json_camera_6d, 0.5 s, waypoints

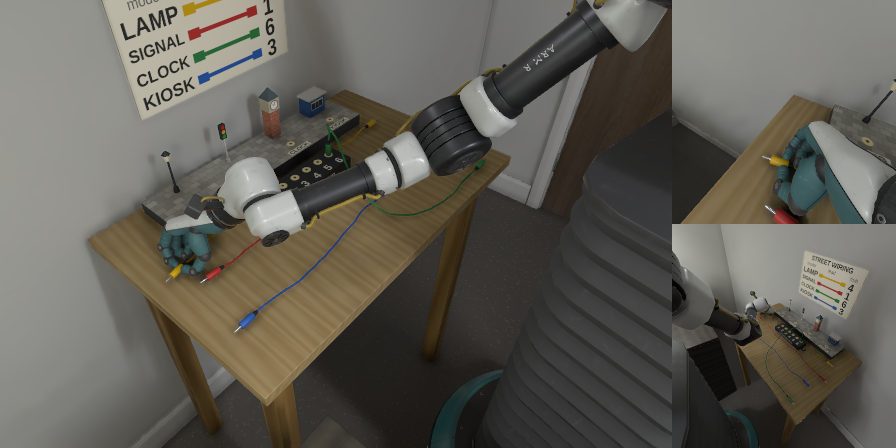R -270 85 842, -24 92 32, -85 -35 38, 0, tips 18 35 105, 19 57 107, 7 43 69, -10 40 61, -21 40 55. Base. Camera 633, -1 -73 -69
{"arm": {"position": [-0.270, 0.085, 0.842], "rotation": [-0.465, 0.182, -0.866, -0.853, -0.353, 0.384], "gripper": 0.000, "thumb": [0.018, 0.035, 0.105], "index": [0.019, 0.057, 0.107], "middle": [0.007, 0.043, 0.069], "ring": [-0.010, 0.040, 0.061], "little": [-0.021, 0.040, 0.055]}, "base": [0.000, 0.000, 0.000]}

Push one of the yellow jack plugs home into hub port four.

{"arm": {"position": [-0.263, 0.060, 0.828], "rotation": [-0.460, 0.255, -0.850, -0.862, -0.357, 0.359], "gripper": 0.000, "thumb": [0.018, 0.038, 0.104], "index": [0.019, 0.054, 0.105], "middle": [0.007, 0.043, 0.064], "ring": [-0.009, 0.041, 0.057], "little": [-0.021, 0.041, 0.051]}, "base": [0.000, 0.000, 0.000]}
